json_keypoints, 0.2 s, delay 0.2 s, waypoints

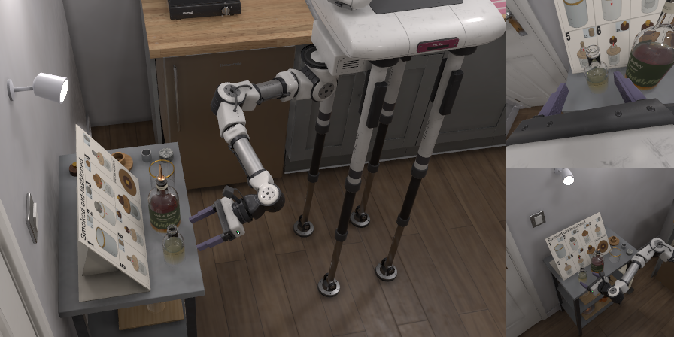R 749 469 120, 91 -1 -40, 1 -100 3, 85. Base. Camera 941 1514 1488, -21 -66 -72, -96 27 4
{"arm": {"points": [639.6, 469.3, 168.1, 748.8, 521.2, 117.8, 749.8, 416.2, 121.4]}, "base": [0.0, 0.0, 0.000]}

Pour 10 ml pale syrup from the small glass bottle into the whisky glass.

{"arm": {"points": [650.5, 473.1, 163.5, 762.7, 520.0, 114.7, 757.3, 415.1, 114.5]}, "base": [0.8, 0.0, 0.000]}
